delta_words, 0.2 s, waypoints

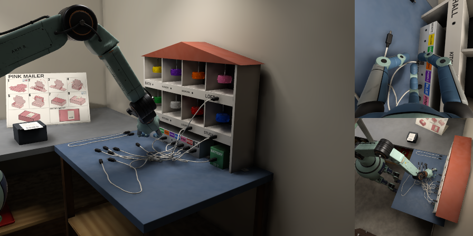R -107 386 1279, 5 63 78, 88 -40 27, 21, tips 0 -19 147, 16 9 146, -16 9 146. Base. Camera 454, 0 24 97, 100 -1 0

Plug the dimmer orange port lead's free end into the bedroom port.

R left 8 near 8 tipnear 1 ccw 16 open 1i501500500m500500500
